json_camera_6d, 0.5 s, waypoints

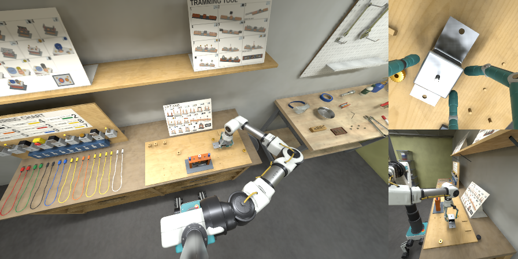R 252 136 1118, 0 54 84, 20 83 -53, 67, tips 0 -67 199, 23 13 199, -23 14 199. Base. Camera 1078, -1 -54 -84
{"arm": {"position": [0.252, 0.136, 1.118], "rotation": [0.980, -0.167, 0.108, 0.199, 0.827, -0.526], "gripper": 0.067, "thumb": [0.000, -0.067, 0.199], "index": [0.023, 0.013, 0.199], "middle": [-0.023, 0.014, 0.199]}, "base": [0.000, 0.000, 0.000]}

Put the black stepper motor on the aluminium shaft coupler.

{"arm": {"position": [0.252, 0.137, 1.120], "rotation": [0.980, -0.166, 0.109, 0.199, 0.828, -0.524], "gripper": 0.032, "thumb": [0.000, -0.041, 0.199], "index": [0.011, 0.006, 0.200], "middle": [-0.011, 0.007, 0.200]}, "base": [0.000, 0.000, 0.000]}
